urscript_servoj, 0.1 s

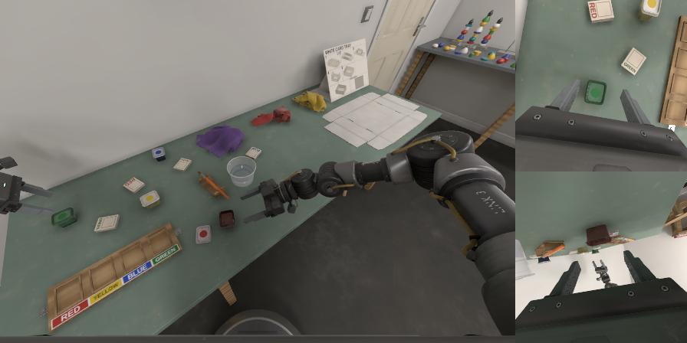R joints 80 23 -123 93 4 21 -115, 471 40 80, -15 89 -42, -99 -17 0, 79. L joints 103 73 -127 58 -59 40 -152, 468 665 116, 24 -36 -90, -81 -58 1, 74. Torso joints 766. Base. Head 0 48. Camera 129 0 640, 67 0 -74, 0 -100 0
servoj([1.3886, 0.4026, -2.1440, 1.6307, 0.0644, 0.3739, -2.0052]) # right
rq_move(72) # right
servoj([1.7903, 1.2728, -2.2124, 1.0105, -1.0298, 0.6918, -2.6573]) # left
rq_move(83) # left
set_torso([0.766])
set_base([0.000, 0.000, 0.0000])
set_head([-0.0003, 0.8387])

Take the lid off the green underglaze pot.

servoj([1.3892, 0.4035, -2.1441, 1.6329, 0.0645, 0.3728, -2.0057]) # right
servoj([1.7860, 1.2516, -2.2259, 0.9625, -1.0332, 0.7075, -2.6751]) # left
